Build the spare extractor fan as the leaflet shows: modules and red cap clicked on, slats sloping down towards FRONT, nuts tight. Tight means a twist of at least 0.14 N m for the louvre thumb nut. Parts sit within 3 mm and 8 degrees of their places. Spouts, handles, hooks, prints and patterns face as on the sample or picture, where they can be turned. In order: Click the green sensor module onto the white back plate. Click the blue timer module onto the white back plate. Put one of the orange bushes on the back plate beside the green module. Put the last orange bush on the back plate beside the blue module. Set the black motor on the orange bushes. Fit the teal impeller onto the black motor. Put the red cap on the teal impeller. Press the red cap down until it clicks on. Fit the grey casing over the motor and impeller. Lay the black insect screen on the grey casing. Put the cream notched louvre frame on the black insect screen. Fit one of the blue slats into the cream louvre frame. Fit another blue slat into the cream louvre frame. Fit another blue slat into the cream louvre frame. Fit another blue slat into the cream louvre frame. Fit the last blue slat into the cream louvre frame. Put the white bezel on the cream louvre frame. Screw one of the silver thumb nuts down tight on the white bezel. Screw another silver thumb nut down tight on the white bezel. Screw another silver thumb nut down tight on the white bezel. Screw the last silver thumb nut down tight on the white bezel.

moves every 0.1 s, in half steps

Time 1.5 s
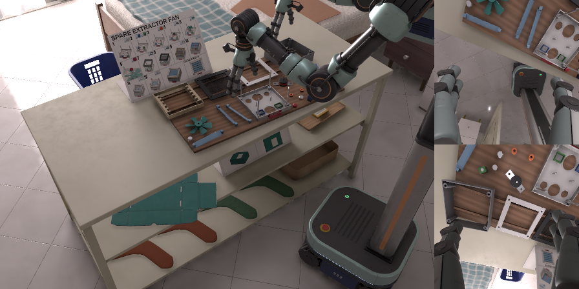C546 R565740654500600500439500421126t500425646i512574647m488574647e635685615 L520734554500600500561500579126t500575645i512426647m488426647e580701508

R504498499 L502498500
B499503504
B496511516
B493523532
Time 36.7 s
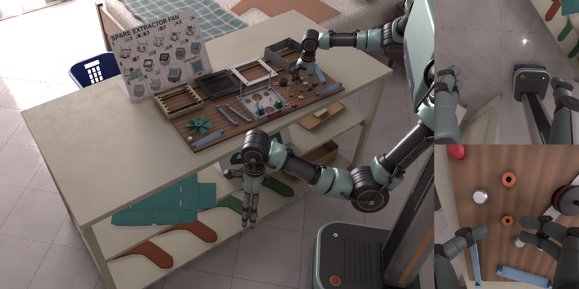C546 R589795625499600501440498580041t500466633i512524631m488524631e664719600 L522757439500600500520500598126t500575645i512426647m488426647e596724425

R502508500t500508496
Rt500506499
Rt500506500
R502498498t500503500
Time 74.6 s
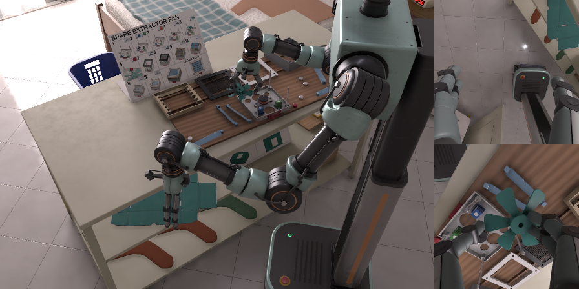C546 R526768590490600502404490526062t500459645i512539647m488539647e609729584 L467757439500600500520500598126t500575645i512426647m488426647e541724425

R578470536498516498500
R575482534500516498500
R580506536500518500500
R575532533498518500500
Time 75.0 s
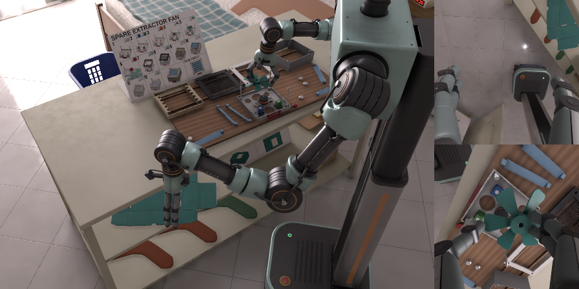C546 R542766598491600503408491538062t500459645i512539647m488539647e626708609 L467757439500600500520500598126t500575645i512426647m488426647e541724425

R552552521498514500500
R521556510500510500500
R507546503
R502526498
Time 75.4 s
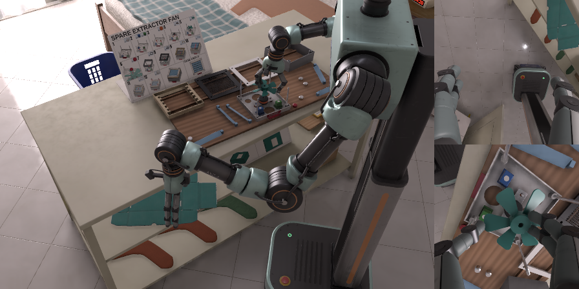C546 R549777601491600503411491545062t500459645i512539647m488539647e632705609 L468757439500600500520500598126t500575645i512426647m488426647e541724425

R502512498
R502500500500500500500
hold
R502498500
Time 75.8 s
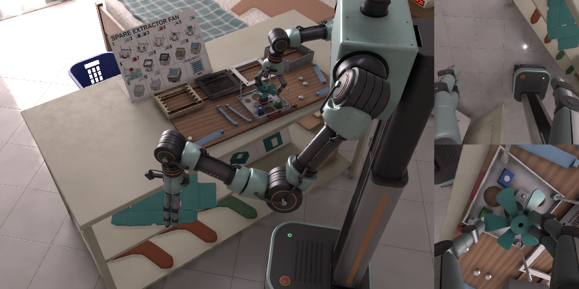C546 R549778601492600503411491545062t500459645i512539647m488539647e632707607 L468757439500600500520500598126t500575645i512426647m488426647e541724425

hold
R502502498
R502506500
R502508500
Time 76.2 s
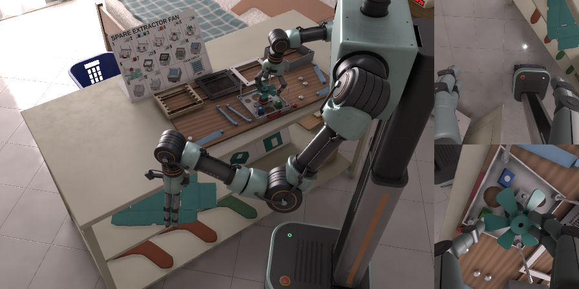C546 R549779601492600503411491545062t500459645i512539647m488539647e633708606 L467757439500600500520500598126t500575645i512426647m488426647e541724425

R502510500
R502510500
R502510500
R502508498
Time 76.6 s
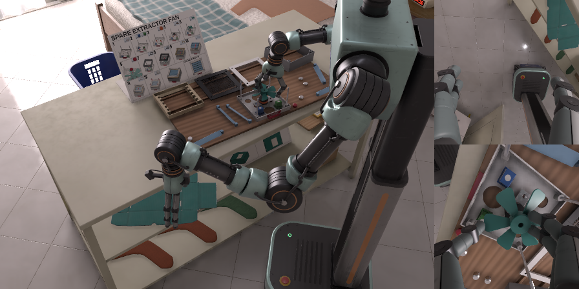C546 R549782601492600503411491545062t500459645i512539647m488539647e633710604 L468757439500600500520500598126t500575645i512426647m488426647e541724425

R502510498
R502510498
R502508500
R502508500
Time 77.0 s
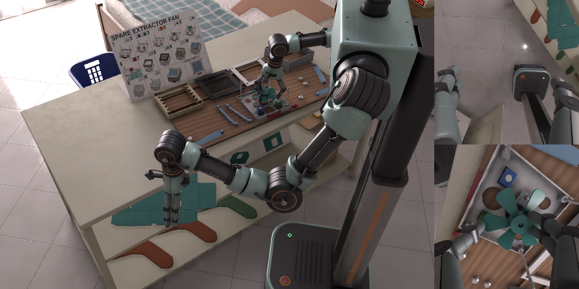C546 R549784601492600503411491545062t500459645i512539647m488539647e633712601 L468757439500600500520500598126t500575645i512426647m488426647e541724425

R502510500
R502510500
R502508500
R502504498
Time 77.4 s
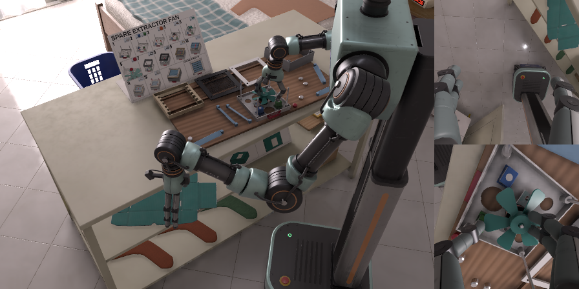C546 R549787601492600503411491545062t500459645i512539647m488539647e633713600 L468757439500600500520500598126t500575645i512426647m488426647e541724425

hold
hold
Rt500506500
Rt500503500i500498500m500498500
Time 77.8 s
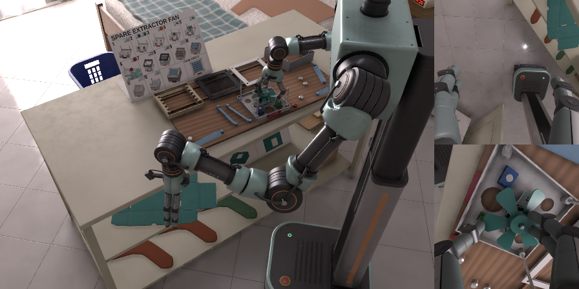C546 R549787601492600503411491545063t500459645i512538647m488539647e633714599 L468757439500600500520500598126t500575645i512426647m488426647e541724425

Rt500499500i500501500m500501500
Rt500499500i500502500m500502500
Rt500497500i500503500m500503500
Rt500496500i500504500m500504500
hold
Rt500498500i500503500m500503500
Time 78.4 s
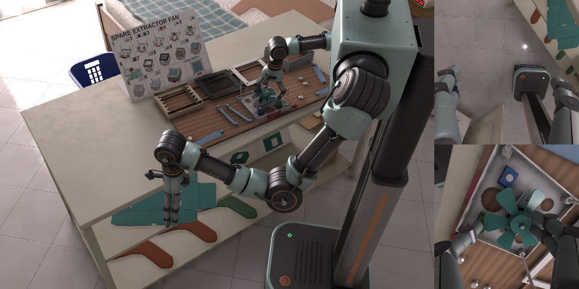C546 R549787601492600503411491545072t500454645i512543647m488543647e633714599 L468757439500600500520500598126t500575645i512426647m488426647e541724425

hold
R502492500
R502484500
R502470500
R502454500
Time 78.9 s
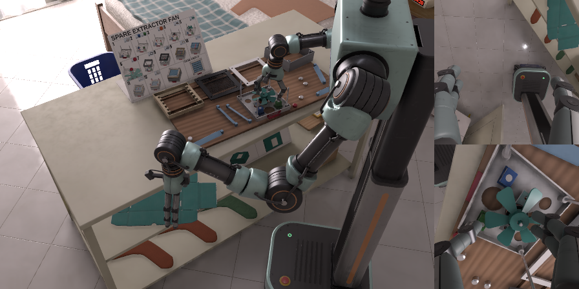C546 R549784601492600503411491545073t500454645i512544647m488544647e633711602 L468757439500600500520500598126t500575645i512426647m488426647e541724425

R500440500
R500428500
R502430500
R504436499
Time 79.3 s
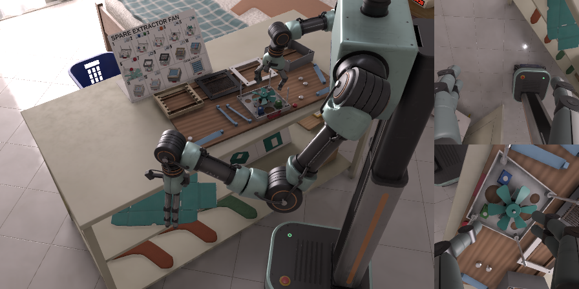C546 R549772601491600503411491545073t500454645i512544647m488544647e631697616 L468757439500600500520500598126t500575645i512426647m488426647e541724425

R502454498
R502470498
R502482498
hold
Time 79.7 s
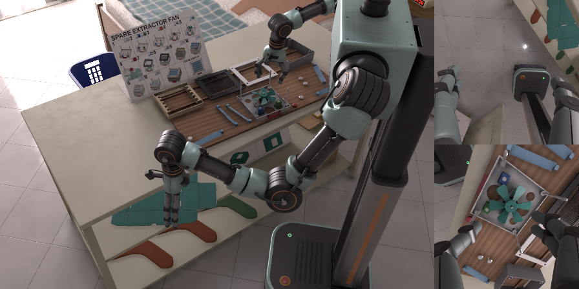C546 R549763601492600503411491545073t500454645i512544647m488544647e627684624 L467757439500600500520500598126t500575645i512426647m488426647e541724425

hold
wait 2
Ri500501500m500501500
Rt500494501i500506501m500506501
Rt500484503i500516502m500516502
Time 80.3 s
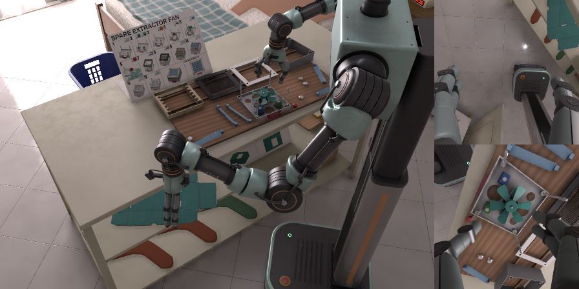C546 R549763601492600503411491545079t500451646i512547647m488547647e627684624 L468757439500600500520500598126t500575645i512426647m488426647e541724425

Rt500475501i500520501m500520501
Rt500477499i500520500m500520500
Rt500486498i500516498m500516498
Rt500493498
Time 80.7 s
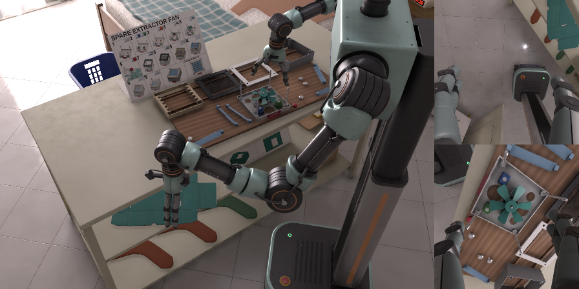C546 R549763601492600503411491545125t500427646i512569648m488569648e627684624 L468757439500600500520500598126t500575645i512426647m488426647e541724425

Rt500498499i500505499
hold
B499499500
B491494500
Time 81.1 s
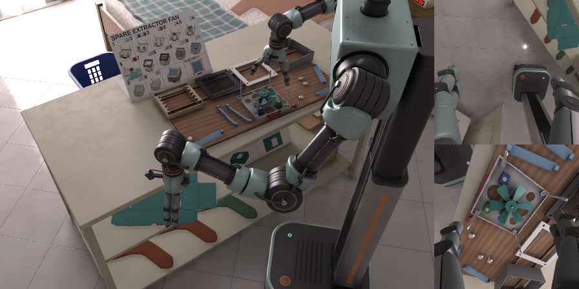C546 R549763601492600503411491545126t500425645i512574647m488573647e627684625 L468757439500600500520500598126t500575645i512426647m488426647e541724425

B478486500
B465478500
B456473499
B452471499
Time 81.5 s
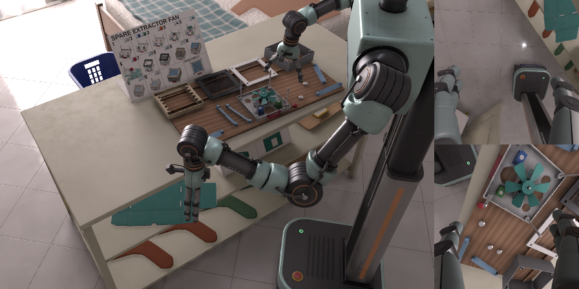C546 R563763606492600503411491545126t500425645i512574647m488573647e641683630 L482757445500600500520500598126t500575645i512426647m488426647e556724430

B452471499
B459474499
B468480499
B481488500
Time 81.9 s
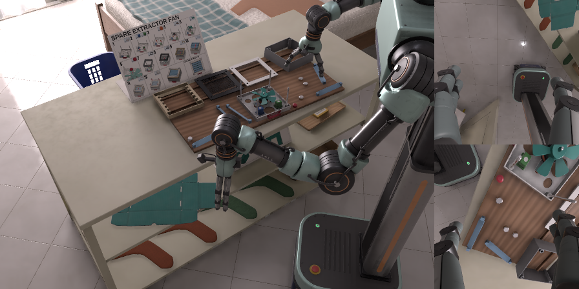C546 R587763615491600503411491545126t500425645i512574647m488573647e662684637 L504756454500600500520500598126t500575645i512426647m488426647e576724438

hold
hold
hold
hold
